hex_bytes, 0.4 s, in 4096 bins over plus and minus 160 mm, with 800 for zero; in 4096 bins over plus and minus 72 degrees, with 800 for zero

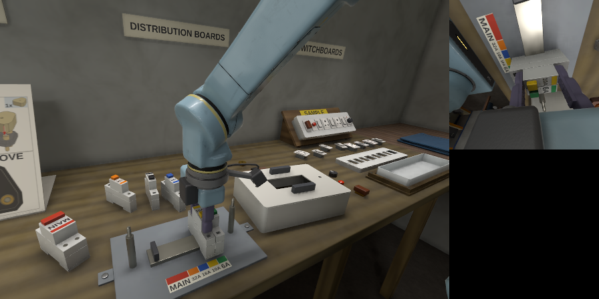R -19 265 324, 0 100 1, -48 0 88, 45. Camera 333, 2 35 94, 100 -6 0

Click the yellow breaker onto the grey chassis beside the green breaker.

7FD7FD8C580080080081F
